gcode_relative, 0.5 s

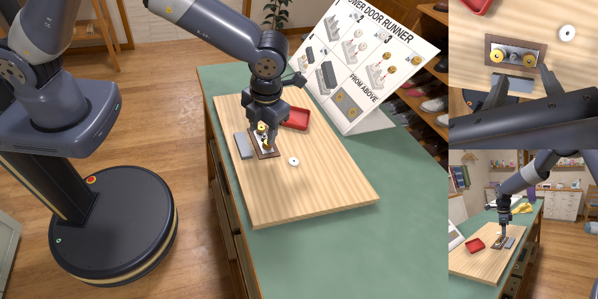R 634 -34 93, 8 6 -100, 72 -69 1, 51. Base. Camera 579 -497 567, -6 64 -77, 99 11 2

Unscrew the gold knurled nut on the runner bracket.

G91 G1 X18.5 Y-0.9 Z-6.2 A-2.9 B4.8 C10.4 S30.6
